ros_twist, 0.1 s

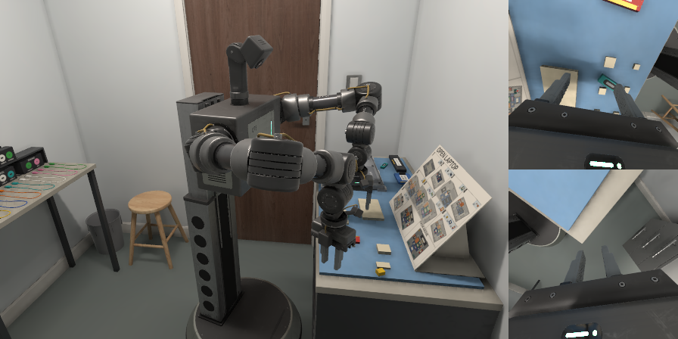R 454 -259 905, 0 0 -100, 93 -36 0, 31. L 451 129 876, 0 1 -100, -98 -20 0, 81. Base. Camera 597 -988 1509, -41 82 -40, 90 44 -4

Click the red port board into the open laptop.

right_twist: {linear: {x: 0.000, y: 0.000, z: 0.000}, angular: {x: 0.00, y: 0.00, z: 0.00}}
right_gripper: {position: 0.031}
left_twist: {linear: {x: 0.023, y: -0.239, z: -0.003}, angular: {x: 0.02, y: 0.01, z: -0.04}}
left_gripper: {position: 0.081}
cmd_vel: {linear: {x: 0.000, y: 0.000}, angular: {z: 0.00}}
